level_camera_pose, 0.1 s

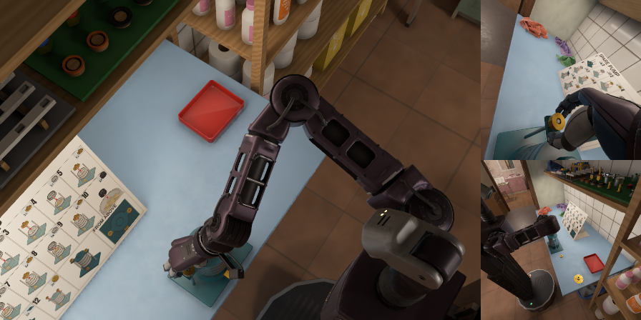R -102 1135 255, 1 100 0, -97 1 -24, 32, tips 12 17 104, 20 62 105, 5 61 105, -8 34 55, -18 33 50. Base. Camera 1305, 1 91 41, 100 -1 0
R474784314501600500403501476032t500500500i500500500m500500500r500500500l500500500 B500500500

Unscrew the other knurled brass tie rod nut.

R474784313500600500403500526032
